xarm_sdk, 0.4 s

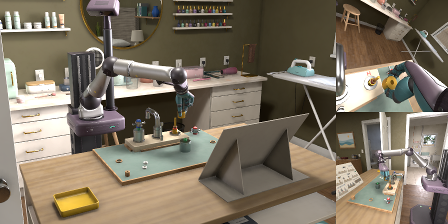R 518 326 168, 0 0 -100, -69 72 0, 29, tips 15 24 124, 24 69 125, 6 67 125, -10 43 56, -22 42 51. Base. Camera 2002 -533 674, -85 45 -28, 47 89 1
arm.set_servo_cartesian([518.2, 326.4, 167.6, 179.8, -0.1, -136.4])
arm.set_gripper_position(259)
arm.move_thumb(15.3, 23.8, 124.1)
arm.move_index(23.6, 68.5, 125.2)
arm.move_middle(5.5, 67.5, 124.7)
arm.move_ring(-9.8, 43.0, 56.0)
arm.move_little(-21.8, 42.2, 50.9)
base.move(0.0, 0.0, 0.0)

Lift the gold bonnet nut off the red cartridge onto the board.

arm.set_servo_cartesian([610.0, 380.4, 93.7, 180.2, -0.5, -167.0])
arm.set_gripper_position(130)
arm.move_thumb(18.3, 57.8, 111.1)
arm.move_index(21.4, 50.4, 119.2)
arm.move_middle(5.3, 52.1, 118.6)
arm.move_ring(-9.9, 43.2, 56.0)
arm.move_little(-21.1, 41.4, 51.4)
